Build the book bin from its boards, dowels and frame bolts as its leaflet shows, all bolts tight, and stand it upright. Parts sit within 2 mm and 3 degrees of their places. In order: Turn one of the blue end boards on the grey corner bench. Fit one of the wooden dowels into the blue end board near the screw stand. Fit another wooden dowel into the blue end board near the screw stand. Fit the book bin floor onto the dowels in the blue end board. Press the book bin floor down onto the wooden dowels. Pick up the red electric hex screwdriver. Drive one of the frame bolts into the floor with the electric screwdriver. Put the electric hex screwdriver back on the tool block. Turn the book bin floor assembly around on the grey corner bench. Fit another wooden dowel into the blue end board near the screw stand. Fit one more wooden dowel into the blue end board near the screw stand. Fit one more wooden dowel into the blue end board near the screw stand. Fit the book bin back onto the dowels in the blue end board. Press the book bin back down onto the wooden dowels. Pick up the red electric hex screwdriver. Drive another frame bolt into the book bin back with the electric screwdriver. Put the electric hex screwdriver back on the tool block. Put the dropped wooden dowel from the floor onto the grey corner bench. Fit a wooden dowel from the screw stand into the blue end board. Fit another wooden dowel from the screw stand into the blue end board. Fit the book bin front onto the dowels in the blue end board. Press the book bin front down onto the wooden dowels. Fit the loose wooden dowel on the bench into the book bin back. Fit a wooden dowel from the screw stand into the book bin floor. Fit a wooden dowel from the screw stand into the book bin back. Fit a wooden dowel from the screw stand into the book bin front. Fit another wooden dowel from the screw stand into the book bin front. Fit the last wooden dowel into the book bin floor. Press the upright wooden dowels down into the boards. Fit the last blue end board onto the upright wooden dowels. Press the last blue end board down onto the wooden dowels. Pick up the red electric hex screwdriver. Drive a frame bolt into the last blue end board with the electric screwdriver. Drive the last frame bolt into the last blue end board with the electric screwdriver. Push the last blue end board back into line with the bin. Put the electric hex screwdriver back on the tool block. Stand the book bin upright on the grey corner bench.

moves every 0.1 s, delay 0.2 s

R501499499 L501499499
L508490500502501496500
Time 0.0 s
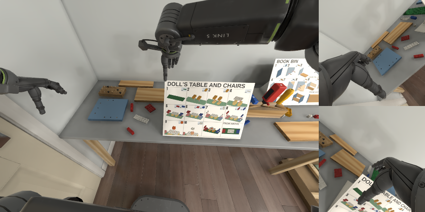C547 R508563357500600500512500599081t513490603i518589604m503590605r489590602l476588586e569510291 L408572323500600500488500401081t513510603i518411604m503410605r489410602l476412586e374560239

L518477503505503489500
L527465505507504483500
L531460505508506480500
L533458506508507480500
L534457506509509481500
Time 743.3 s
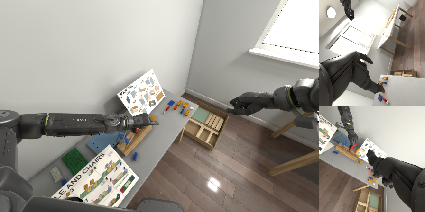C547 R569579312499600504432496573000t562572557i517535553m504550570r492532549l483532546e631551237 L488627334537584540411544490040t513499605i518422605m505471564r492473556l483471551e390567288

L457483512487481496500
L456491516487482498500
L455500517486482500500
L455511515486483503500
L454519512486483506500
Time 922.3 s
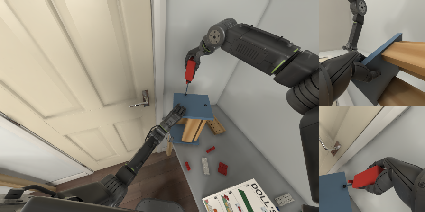C547 R541572383510599510448497585037t508519604i527564608m509573608r488559604l477556592e588539296 L532621355552506585458589519009t525467604i518442607m504450606r489457600l476430592e457627263

hold
R499504499
hold
hold
R499504499
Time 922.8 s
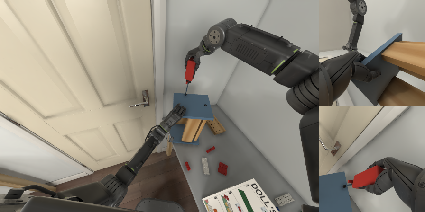C547 R541572383510599510448497585037t508519604i527564608m509573608r488559604l477556592e588539296 L532621355552506585458589519009t525467604i518442607m504450606r489457600l476430592e457627263

hold
hold
R499504499
hold
hold
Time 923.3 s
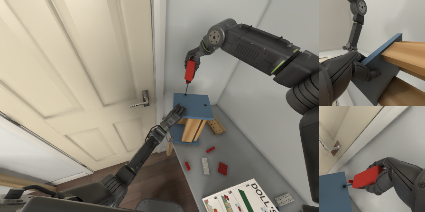C547 R541572383510599510448497585037t508519604i527564608m509573608r488559604l477556592e588539296 L532621355552506585458589519009t525467604i518442607m504450606r489457600l476430592e457627263

R499504499
hold
R499505499
hold
hold
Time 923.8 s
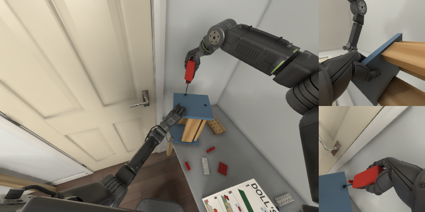C547 R541573383510599510448497585037t508519604i527564608m509573608r488559604l477556592e588539296 L532621355552506585458589519009t525467604i518442607m504450606r489457600l476430592e457627263

hold
hold
hold
hold
R500505499
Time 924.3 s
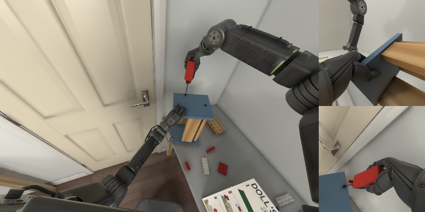C547 R541573383510599510448497585037t508519604i527564608m509573608r488559604l477556592e588540296 L532621355552506585458589519009t525467604i518442607m504450606r489457600l476430592e458627263

hold
hold
Rr501496499
Ri498491499r501493499
Ri499491499r501492499
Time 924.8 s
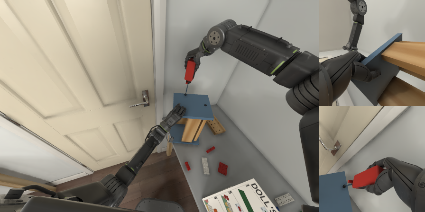C547 R541573383509599510448497585037t508519604i527564608m509573608r488559604l477556592e589540296 L532621355552506585458589519009t525467604i518442607m504450606r489457600l476430592e458627263

Rr501491498
Ri500492500r501491498
Rr502490498
hold
hold
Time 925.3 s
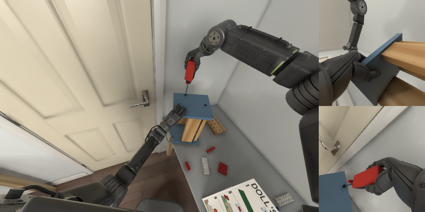C547 R541573383510599510448497585036t508519604i529564608m509572608r488557604l477556592e589540296 L532621355552506585458589519009t525467604i518442607m504450606r489457600l476430592e457627263

hold
hold
hold
hold
hold
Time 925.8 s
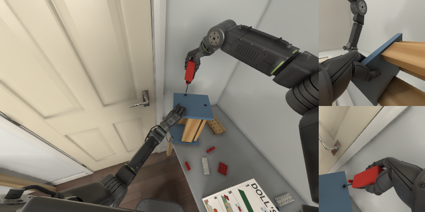C547 R541573383510599510448497585036t508519604i530563608m509572608r488557605l477556592e589540296 L532621355552506585458589519009t525467604i518442607m504450606r489457600l476430592e457627263

hold
hold
hold
hold
hold
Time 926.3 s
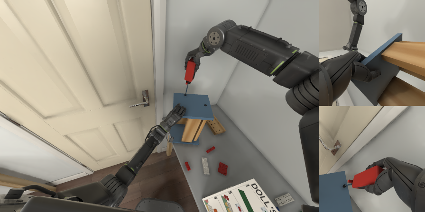C547 R541573383510599509448497585036t508519604i530563608m509572608r488557605l477556592e589540296 L532621355552506585458589519009t525467604i518442607m504450606r489457600l476430592e457627263

hold
hold
hold
hold
hold
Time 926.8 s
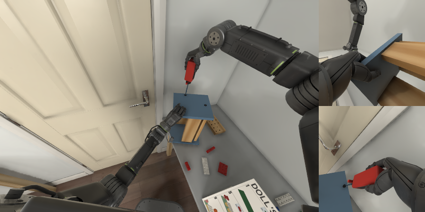C547 R541573383510599509448497585036t508519604i530563608m509572608r488557605l477556592e589540296 L532621355552506585458589519009t525467604i518442607m504450606r489457600l476430592e457627263

hold
hold
hold
hold
hold
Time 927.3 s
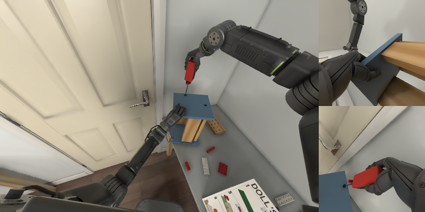C547 R541574383510599509448497585036t508519604i530563608m509572608r488557605l477556592e589540296 L532621355552506585458589519009t525467604i518442607m504450606r489457600l476430592e457627262

hold
hold
hold
hold
hold
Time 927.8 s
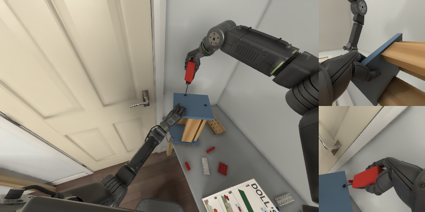C547 R541574383510599509448497585036t507519604i530563608m509572608r488557605l477556592e589540296 L532621355552506585458589519009t525467604i518442607m504450606r489457600l476430592e457627262

hold
hold
Ri499496500
Rt514531490i500496500r502487497
Rm494478495
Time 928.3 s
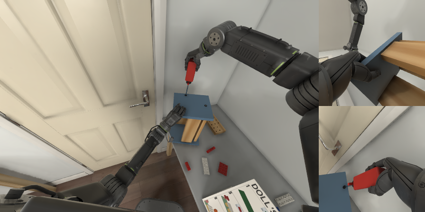C547 R541574382509599510447497585034t500519603i530560608m512573608r488560605l477556592e589540296 L532621355552506585458589519009t525467604i518442607m504450606r489457600l476430592e458627262

R500500498t514530490i499495499
R500497498
R500494498
R499489498
R499485498
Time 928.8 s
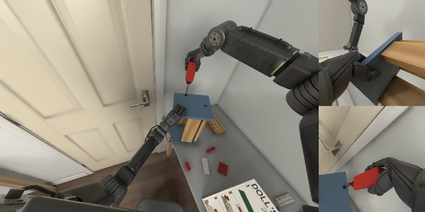C547 R541574382509599510447497584034t501519603i531559608m511572608r488559605l477556592e589540296 L532621355552506585458589519009t525467604i518442607m504450606r489457600l476430592e458627262

R499484497
Re496493501
R498495497t503532488i497491499r501494498
Rt501533488r501496499
Rt501533487
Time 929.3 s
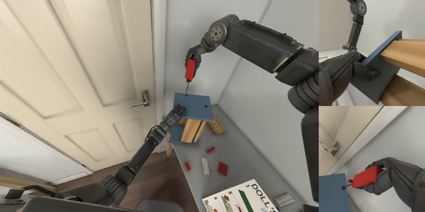C547 R541570382510599509448497585037t511517604i532562608m508571608r489554604l477556592e588538295 L532621355553506585458589519009t525467604i518442607m504449606r489457600l476430592e457627262

R500497497i498491499r501497499
R508492489500501500500m498479494
R517487481500502500500
R525487474499503500500
R529492471499504500500
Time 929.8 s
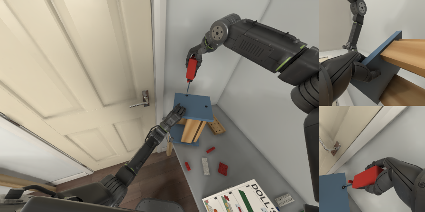C547 R543569381510599509448497586035t508518604i533561607m509572608r488556605l477556592e589537295 L532622355553506585459589519009t525467604i518442607m504449606r489457600l476430592e458627262

R530496470498504501500
R530498470498504500500e529499476
R530499470498504500500e527500476
R528500471e525501476
R523502475499503500500e521503479
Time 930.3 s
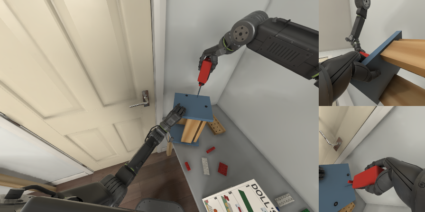C547 R554567370510599507453498588035t508518604i533561607m510572608r488556605l477556592e603537285 L532622355553506585458589519009t525467604i518442607m504449606r489457600l476430592e457627262

R518504480e515504485
R512507486499502500500e510505490
R508508489e507505493
R504505493499501500500e504503496
hold
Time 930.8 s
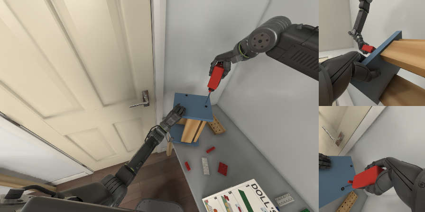C547 R565569361510599506457499590035t508518604i533561607m510572608r488556605l477556592e612538276 L532621355553506585458589519009t525467604i518442607m504449606r489457600l476430592e457627262

hold
hold
R498501498
R498504498
R498504499
R498502499
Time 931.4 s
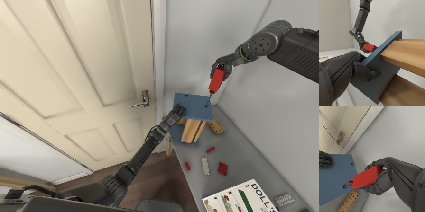C547 R566571360510599505457500590035t508518604i533561607m510572608r488556605l477556592e613539275 L532622355552506585458589519009t525467604i518442607m504449606r489457600l476430592e457627262

hold
hold
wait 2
R498499498
R498500498
R498501498
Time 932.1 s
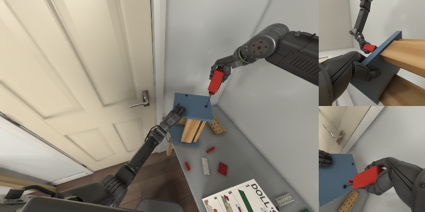C547 R566573360510599505457500590035t508518604i533561607m510572608r488556605l477556592e613539275 L532622355552506585458589519009t525467604i518442607m504449606r489457600l476430592e457627262

R499501498
R499501498
hold
hold
hold
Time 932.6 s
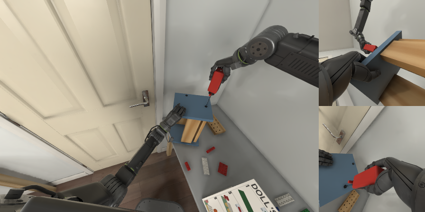C547 R566574360510599505457500590035t508518604i533561607m510572608r488556605l477556592e613540275 L532622355552506585458589519009t525467604i518442607m504449606r489457600l476430592e457627262

R498499498
R498501498
R498502499
R499502499
R499503499
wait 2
Ri497495500
hold
